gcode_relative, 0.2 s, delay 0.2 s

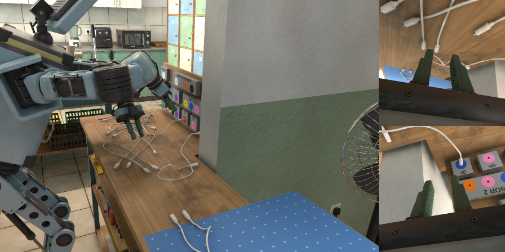R 541 -260 214, 58 0 -82, 0 100 1, 28. L 400 -233 102, 16 -55 -82, 96 28 0, 28. Base. Camera 72 -1336 568, 43 84 -35, 89 -45 3

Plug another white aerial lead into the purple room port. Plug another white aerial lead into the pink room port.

T2 G91 G1 X0.2 Y-0.7 Z-0.8 A0.3 B0.1 C0.1 S27.6
